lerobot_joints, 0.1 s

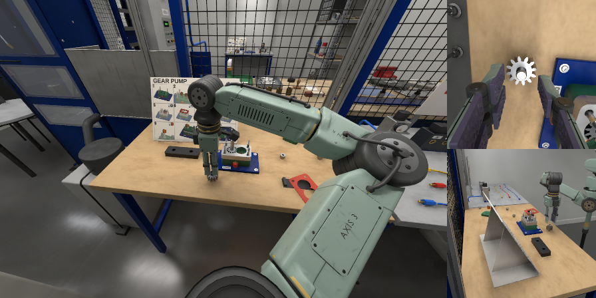R joints 46 109 -68 118 117 -99 -20, 587 121 930, 0 0 -100, 99 15 0, 36. Torso joints 556. Base. Camera 240 16 1296, 76 14 -63, 18 -98 0
{"j1.pos": 45.7, "j2.pos": 108.6, "j3.pos": -67.9, "j4.pos": 118.1, "j5.pos": 117.0, "j6.pos": -99.3, "j7.pos": -20.2, "grip.pos": 30, "t1.pos": 555.6, "forward.pos": 0.0, "left.pos": 0.0, "turn_left.pos": 0.0}

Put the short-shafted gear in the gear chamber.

{"j1.pos": 45.7, "j2.pos": 108.2, "j3.pos": -68.4, "j4.pos": 118.4, "j5.pos": 116.5, "j6.pos": -99.0, "j7.pos": -20.2, "grip.pos": 30, "t1.pos": 555.5, "forward.pos": 0.0, "left.pos": 0.0, "turn_left.pos": 0.0}
